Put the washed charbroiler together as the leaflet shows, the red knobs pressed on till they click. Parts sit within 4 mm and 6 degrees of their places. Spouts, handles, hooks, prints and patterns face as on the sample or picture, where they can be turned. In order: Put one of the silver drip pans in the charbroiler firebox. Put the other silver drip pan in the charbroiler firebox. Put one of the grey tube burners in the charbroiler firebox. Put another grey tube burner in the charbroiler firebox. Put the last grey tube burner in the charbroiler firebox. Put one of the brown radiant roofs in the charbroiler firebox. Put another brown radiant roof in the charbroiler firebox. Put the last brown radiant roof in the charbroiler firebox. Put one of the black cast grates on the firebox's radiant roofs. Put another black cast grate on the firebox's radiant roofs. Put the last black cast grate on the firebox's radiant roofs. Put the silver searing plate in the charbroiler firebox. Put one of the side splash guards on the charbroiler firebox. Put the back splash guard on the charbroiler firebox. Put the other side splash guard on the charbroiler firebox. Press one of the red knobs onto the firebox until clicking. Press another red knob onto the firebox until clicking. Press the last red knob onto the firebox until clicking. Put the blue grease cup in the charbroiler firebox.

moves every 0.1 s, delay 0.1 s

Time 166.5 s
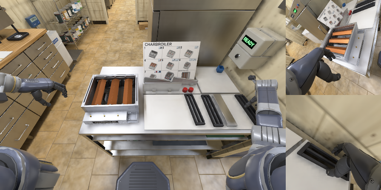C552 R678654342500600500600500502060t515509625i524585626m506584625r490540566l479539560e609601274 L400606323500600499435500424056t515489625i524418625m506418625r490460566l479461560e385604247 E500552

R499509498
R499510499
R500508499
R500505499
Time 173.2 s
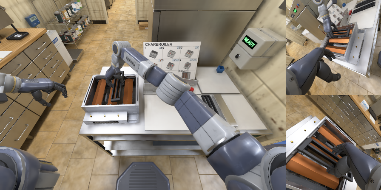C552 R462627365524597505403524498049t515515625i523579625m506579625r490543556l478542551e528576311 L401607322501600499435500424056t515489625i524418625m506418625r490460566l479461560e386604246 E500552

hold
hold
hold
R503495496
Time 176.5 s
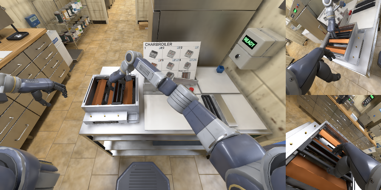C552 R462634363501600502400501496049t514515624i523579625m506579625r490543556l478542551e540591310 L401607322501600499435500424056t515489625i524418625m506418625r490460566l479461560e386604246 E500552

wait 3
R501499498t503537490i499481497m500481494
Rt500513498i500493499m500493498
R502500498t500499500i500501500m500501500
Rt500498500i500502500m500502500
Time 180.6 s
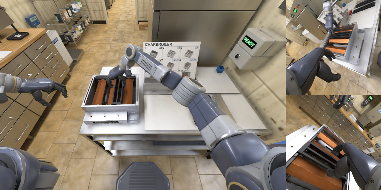C552 R464626363501600502400501496062t515508624i524585625m507585625r490541566l479539560e545583314 L401607322501600499435500424056t515489625i524418625m506418625r490460566l479461560e386604246 E500552

R548498493e543510498
R557499491
R561500490499501499500
R562500490
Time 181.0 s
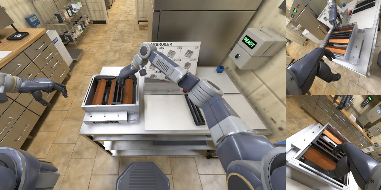C552 R482624360500600502400501496062t515508624i523585625m507585625r490541566l479539560e564587312 L401607322501600499435500424056t515489625i524418625m506418625r490460566l479461560e386604246 E500552

R562500490e543510483
R562499490e542507480
R562500490e538507478
R562500490e535506477
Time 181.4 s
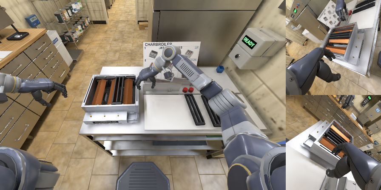C552 R509624356501600502400501497062t515508624i523585625m507585625r490541566l479539560e584592304 L401607322501600499435500424056t515489625i524418625m506418625r490460566l479461560e386604246 E500552

R562500491
R562499491499501499500
R562499490
R562500490e524499477
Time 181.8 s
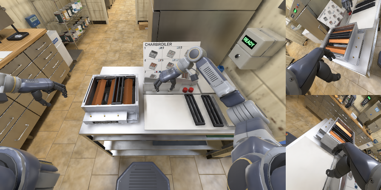C552 R536624353502600501400502498062t515508624i523585625m507585625r490541566l479539560e598595293 L400607323501600499435500424056t515489625i524418625m506418625r490460566l479461560e386604246 E500552

R561500491e523496478
R562500491500500499500e520495480
R562500491e517495481
R561502490499501499500e514495483
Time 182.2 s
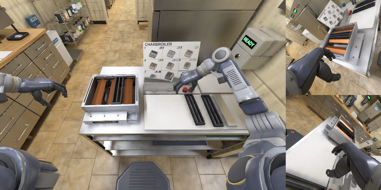C552 R563624349502600501400502498062t515508624i523585625m507585625r490541566l479539560e608595283 L400607323500600499435500424056t515489625i524418625m506418625r490460566l479461560e386604247 E500552

R561511490e512496485
R561520491e510496486
R560532491500500499500
R558540491
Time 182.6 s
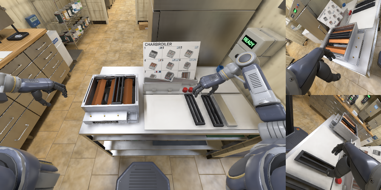C552 R590628345502600500400502499062t515508624i523585625m507585625r490541566l479539560e614593275 L400606323500600499435500424056t515489625i524418625m506418625r490460566l479461560e386604247 E500552

R550540492
R540533493500501499500
R525521496
R512510498
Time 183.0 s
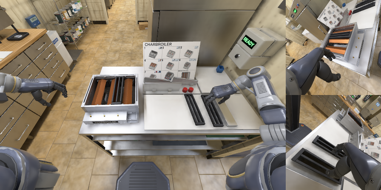C552 R612645342502600500400502500062t515508624i523585625m507585625r490541566l479539560e614594274 L400606323500600499435500424056t515489625i524418625m506418625r490460566l479461560e385604247 E500552

R503503499
R500500499
hold
hold
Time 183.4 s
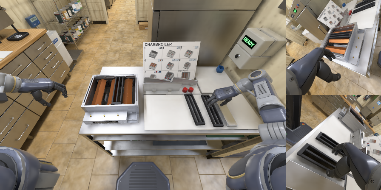C552 R615648341503600500400503500062t515508624i523585625m507585625r490541566l479539560e613594275 L400607323500600499435500424056t515489625i524418625m506418625r490460566l479461560e385604247 E500552

hold
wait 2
R498500499
hold
hold
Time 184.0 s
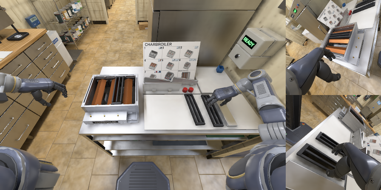C552 R615648341503600500400503500062t515508624i523585625m507585625r490541566l479539560e613594275 L400607323500600499435500424056t515489625i524418625m506418625r490460566l479461560e385604247 E500552

R500499500
hold
R500501499
R500509498
R500517498500500499500
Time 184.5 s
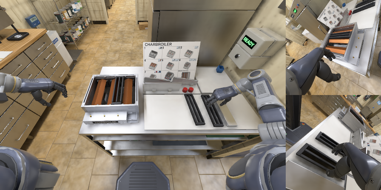C552 R615648342503600500400503500062t515508624i523585625m507585625r490541566l479539560e613594275 L400607323500600499435500424056t515489625i524418625m506418625r490460566l479461560e385604247 E500552

R500520498
R500518498e498501504
R500514499
R500509499
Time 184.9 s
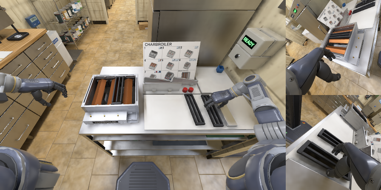C552 R615657341504600500400504500062t515508624i523585625m507585625r490541566l479539560e612596276 L400607323500600499435500424056t515489625i524418625m506418625r490460566l479461560e385604247 E500552

R499505499
hold
hold
hold
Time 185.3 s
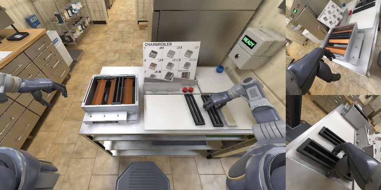C552 R615659341504600500400504500062t515508624i523585625m507585625r490541566l479539560e611596277 L400607323500600499435500424056t515489625i524418625m506418625r490460566l479461560e385604247 E500552

Rt500506500i500495500m500495500
hold
Rt500506500i500495500m500495500
Rt500500501i501500500m500499500
Rt501517498i500492499m500492498r500500498l500501499
Rt503536491i499483497m499483495r500500497l501500497
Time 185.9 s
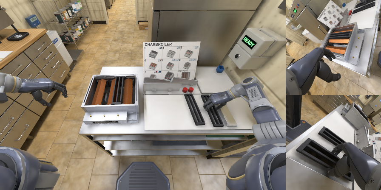C552 R615659341504600500400504500054t515512625i524581625m507581626r490541566l479539560e611596276 L400607323500600499435500424056t515489625i524418625m506418625r490460566l479461560e385604247 E500552

Rt505548483i498476495m499477492r500500497l501500497
Rt505546484m499477493r500500497l501501497
Rt505547482i497474494m499475492r500500497l501501497
Rr500500497
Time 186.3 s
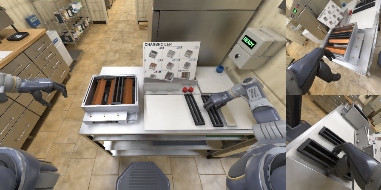C552 R615659341504600500400504500049t515515624i524580625m506580625r490541562l479540556e611596276 L400607323500600499435500424056t515489625i524418625m506418625r490460566l479461560e385604247 E500552

Rr500500497l500500498
hold
Rr500501497l500500498
R498497499
R495495500
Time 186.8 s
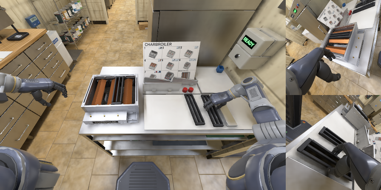C552 R615659341504600500400504500049t515515624i523580625m506580625r490541559l479540553e611596277 L400607323500600499435500424056t515489625i524418625m506418625r490460566l479461560e385604247 E500552

R486485502500500499500r500501498l500501499
R472469504
R458454506501499498500
R447440508501500497500
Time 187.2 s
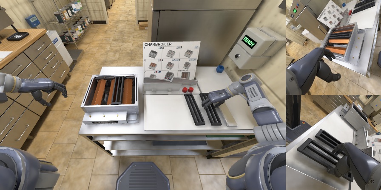C552 R609654342505600499400505499049t515515624i523580625m506580625r490542556l478541551e611597274 L400606322500600499435499424056t515489625i524418625m506418625r490460566l479461560e385604246 E500552

R441435510501500496500e501487510
R438436511501500496500e498482519
R438445510501499497500e493482526
R438456510501499497500e489483528
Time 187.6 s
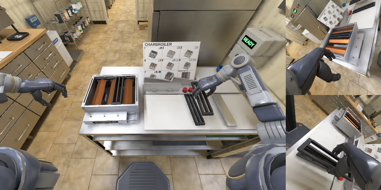C552 R585629347511599501401511499049t515515624i523580625m506580625r490542556l478541551e612593277 L400607323500600499435500424056t515489625i524418625m506418625r490460566l479461560e385604246 E500552

R439470510501500497500e484486530
R439483510501500497500e479490530
R439492510501500497500e476492529
R439496510501500497500e472492530
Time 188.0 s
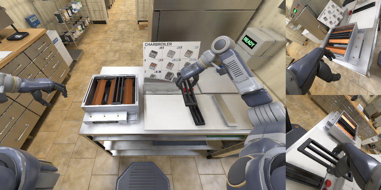C552 R558616352516599502401516498049t515515624i523580625m506580625r490542556l478541551e606587290 L400607322500600499435500424056t515489625i524418625m506418625r490460566l479461560e385604246 E500552

R439497510501500497500e468491530
R439497510501500497500e464489529
R440497510502500496500t503547482r499501500l500501500e461488527
R441497509502500496500e457486526
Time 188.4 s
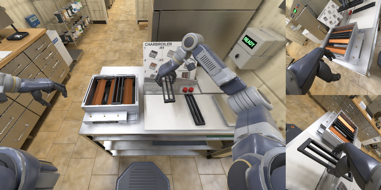C552 R532615357522598503402522498049t515515624i523580625m506580625r490542556l478541551e592583303 L401607322500600499435500424056t515489625i524418625m506418625r490460566l479461560e386604246 E500552

R447496508501499497500e458487521
R456496507501499498500e461489516
R470497504e472492510
R484497502
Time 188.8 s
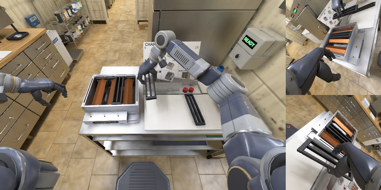C552 R508615361527596504404527498049t514516624i523580625m506580625r490543556l478542551e574578312 L401607322500600499435500424056t515489625i524418625m506418625r490460566l479461560e386604246 E500552

R495497500501500500500
hold
hold
hold
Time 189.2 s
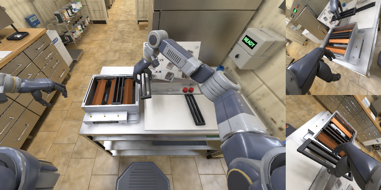C552 R504615363528596505404528498049t514516624i523580625m506580625r490543556l478542551e570577314 L401607322500600499435500424056t515489625i524418625m506418625r490460566l479461560e386604246 E500552

hold
hold
R501496498
R502496497
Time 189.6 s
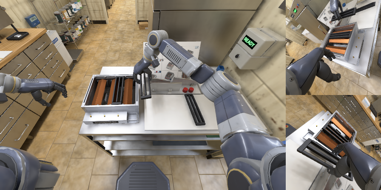C552 R504616363527596505404528498049t514516624i523580625m506580625r490543556l478542551e570577313 L401607322501600499435500424056t515489625i524418625m506418625r490460566l479461560e386604246 E500552

hold
hold
hold
hold
B500506500
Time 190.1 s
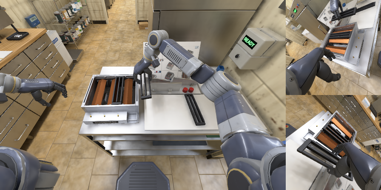C552 R504615362527596505404528498049t514516624i523580625m506580625r490543556l478542551e570577313 L401607322500600499435500424056t515489625i524418625m506418625r490460566l479461560e386604246 E500552

B500516500
B500527500
B500537500
B501546500
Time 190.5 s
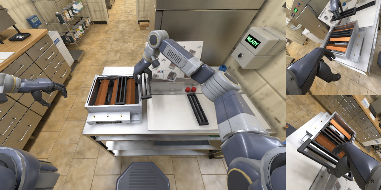C552 R503615362527596505404527498049t514516624i523580625m506580625r490543556l478542551e570577313 L400606322500600499435499424056t515489625i524418625m506418625r490460566l479461560e386604246 E500552

B501552500
B501554501
B500555501
B500554500
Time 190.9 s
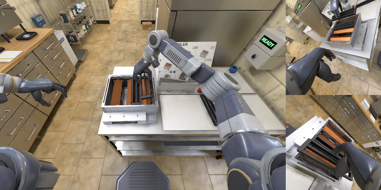C552 R504615362527596505404528498049t514516624i523580625m506580625r490543556l478542551e574577313 L401607322501600499436500424056t515489625i524418625m506418625r490460566l479461560e389604246 E500552

B500551499
B501545500
B501537501
Rt506547482m500475492 B500527500
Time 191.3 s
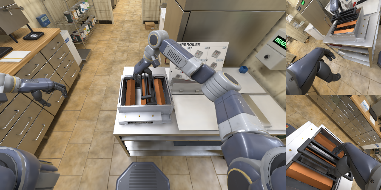C552 R504615362528596505404528498049t514516624i523580625m506580625r490543556l478542551e574577313 L401607322501600499436500424056t515489625i524418625m506418625r490460566l479461560e389604246 E500552

B500516500
B500506500
hold
hold
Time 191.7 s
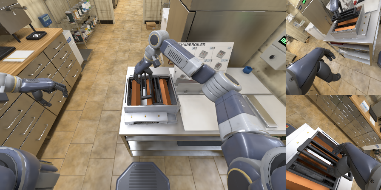C552 R505615362527596505404528498049t515516624i523580625m506580625r490543556l478542551e572577313 L402607322501600499435500424056t515489625i524418625m506418625r490460566l479461560e387604246 E500552

hold
hold
hold
hold
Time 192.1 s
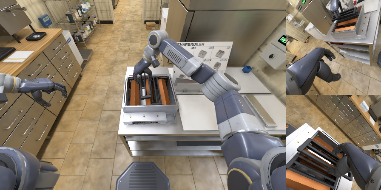C552 R504615362527596505404527498049t515516624i523580625m506580625r490543556l478542551e570577313 L400607322500600499435500424056t515489625i524418625m506418625r490460566l479461560e386604246 E500552

hold
hold
R501501498
R499507498
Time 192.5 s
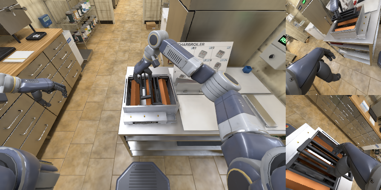C552 R504615362527596505404527498049t515516624i523580625m506580625r490543556l478542551e570577313 L401607322500600499435500424056t515489625i524418625m506418625r490460566l479461560e386604246 E500552

R499516499
R499521500
R500518499
R500509499
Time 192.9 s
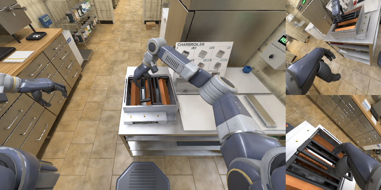C552 R503624363528596505404528498049t515516624i523580625m507580625r490543556l478542551e570581313 L401607322501600499435500424056t515489625i524418625m506418625r490460566l479461560e386604246 E500552

R501502499 L501499498
R501498498
hold
hold
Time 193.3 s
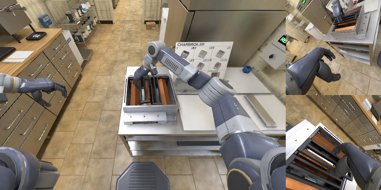C552 R503626363527596505404528498049t515516624i523580625m507580625r490543556l478542551e570583312 L400607322500600499435500424056t515489625i524418625m506418625r490460566l479461560e386604246 E500552

hold
R501497498
hold
R501498498501501499500
R501499498
R501501498
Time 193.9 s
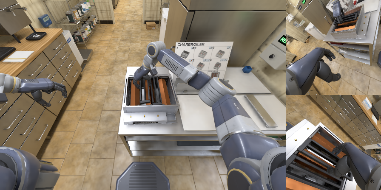C552 R503627363528596506404528499049t515516624i523580625m507580625r490543556l478542551e570583312 L400607322501600499435500424056t515489625i524418625m506418625r490460566l479461560e386604246 E500552

R501502498
R501502498
R501500498
R501499495
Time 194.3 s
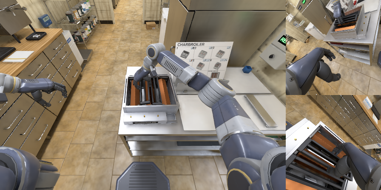C552 R503629362528596506404528499049t515516624i523580625m507580625r490543556l478542551e570584312 L400607322500600499435500424056t515489625i524418625m506418625r490460566l479461560e386604246 E500552

R501499493
R500501495498500500500
R499503499495500500500
R497502499
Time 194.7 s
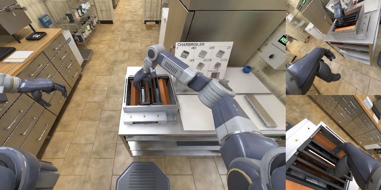C552 R503630361528596504404528499049t514516624i523580625m506580625r490543556l478542551e570585311 L400607322500600499435500424056t515489625i524418625m506418625r490460566l479461560e386604246 E500552

R495499499498500501500
R498498499500500506500
R503499499500500511500e513510493
R504500499500500513500
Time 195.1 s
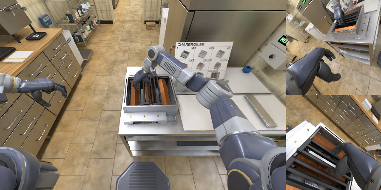C552 R502632362523597501403523498049t514515624i523580625m507580625r490543556l478542551e569586312 L401607322501600499435500424056t515489625i524418625m506418625r490460566l479461560e386604246 E500552

R504500499500500512500
R504499499500500510500
R504499499500500507500
R502498498500500504500
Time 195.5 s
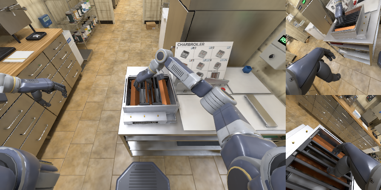C552 R503633362506600501400506497049t515515624i523580625m507580625r490543556l478542551e574592308 L400607322500600499435500424056t515489625i524418625m506418625r490460566l479461560e386604246 E500552

hold
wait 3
R502500499t504537489i499480497m499481495
Rt501513498i500493499m500493499
Rt500499500i500501500m500501500
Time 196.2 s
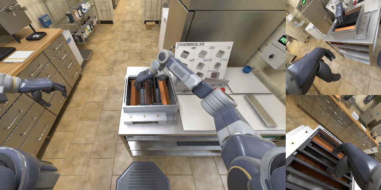C552 R503633362504600500400504497049t515515624i524580625m506580625r490543556l478542551e575593307 L400607322500600499435500424056t515489625i524418625m506418625r490460566l479461560e386604246 E500552

R501500498t500498500i499502500m500502500
Rt500498500i499503500m500503500
Rt500497500i500504500m500504500
Rt500493499i500505500m500505500r500498503l501498502
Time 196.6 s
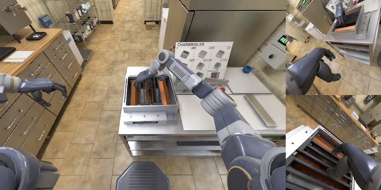C552 R503633362504600501400504497055t514512624i523582625m506582625r490543556l478542551e575593307 L400607323500600499435500424056t515489625i524418625m506418625r490460566l479461560e386604246 E500552

Rt501494500i501502500m500501500r501497504l500499502
Ri500498500m500498500r500500505l501498505
R502498499r500500504l500499504
R502496499t501497500i500498500
